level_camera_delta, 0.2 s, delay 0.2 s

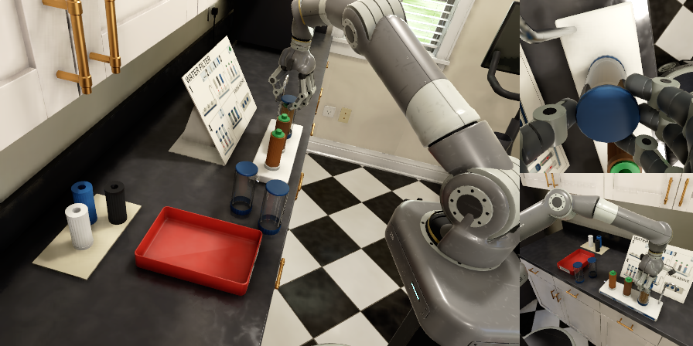R 178 560 1160, 0 100 -1, 88 0 -48, 53, tips 0 -38 175, 30 26 178, 0 38 178, -30 19 178. Camera 1640, 8 60 79, 99 -14 0

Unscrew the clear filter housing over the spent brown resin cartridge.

R500499503500402500485t500528491i500484495m500482496r500486495
